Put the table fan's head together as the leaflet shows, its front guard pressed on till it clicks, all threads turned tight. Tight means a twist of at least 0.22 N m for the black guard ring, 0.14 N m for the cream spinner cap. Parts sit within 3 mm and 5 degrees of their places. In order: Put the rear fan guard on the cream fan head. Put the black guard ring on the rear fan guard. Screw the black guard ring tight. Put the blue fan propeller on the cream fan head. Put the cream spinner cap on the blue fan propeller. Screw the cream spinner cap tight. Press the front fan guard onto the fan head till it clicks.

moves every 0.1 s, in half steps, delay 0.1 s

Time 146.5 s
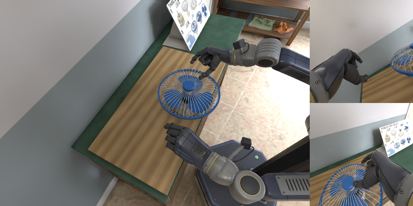C557 R538632380428569489474488596046t516505624i515588625m506544571r490541561l479539556e650632336 L506633307444564553552577462029t515484624i515423625m506456574r490460566l479461559e622624265

R565498579517516505500r500500502
R563500579514516503500r500500502
R563502579514516503500r500500502l500500501
R562504575514516503500r500500502l500500501
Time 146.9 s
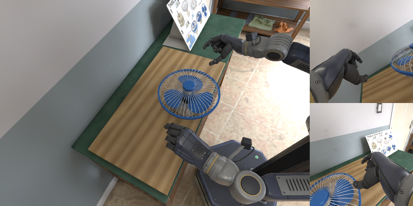C557 R552632398426567505485476596046t515505625i515588625m506543574r490541564l479539559e659624330 L506633308444564553552577462029t515484624i515423625m506456574r490460566l479461559e622624265

R557506569514516503500r500500502
R543506554511512502500
R528504537507508502500r500499501
R515500518504506501500
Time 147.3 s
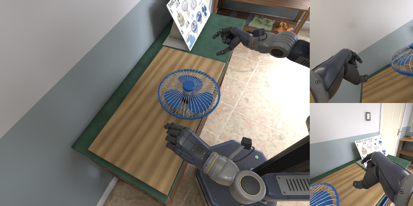C557 R562633410425564516494468595046t515505625i515588625m506543574r490541565l479539559e662621328 L506633308444564553552577462029t515484624i515423625m506456574r490460566l479461559e622624265

hold
R500500500
hold
hold
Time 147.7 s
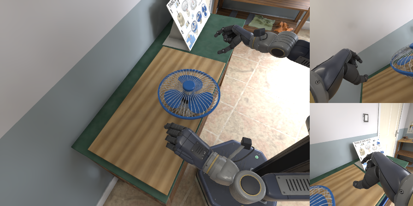C557 R562633411426564518495467594046t515505625i515588625m506543574r490540566l479539559e661621327 L506633308444564553552577462029t515484624i515423625m506456574r490460566l479461559e622624265

hold
R500502500
R498502501
hold
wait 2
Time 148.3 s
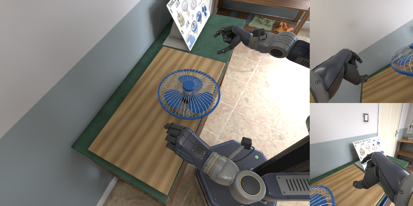C557 R562633411426564518495467594046t515505625i515588625m506543574r490540566l479539559e661621327 L506633308444564553552577462029t515484624i515423625m506456574r490460566l479461559e622624265

hold
hold
hold
hold
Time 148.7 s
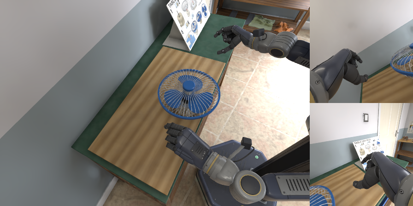C557 R562633411426564518495467594046t515505625i515588625m506543574r490540566l479539559e661621327 L506633308444564553552577462029t515484624i515423625m506456574r490460566l479461559e622624265

hold
hold
hold
hold
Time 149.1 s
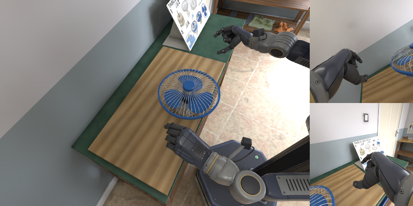C557 R562633411426564518495467594046t515505625i515588625m506543574r490540566l479539559e661621327 L506633308444564553552577462029t515484624i515423625m506456574r490460566l479461559e622624265

done
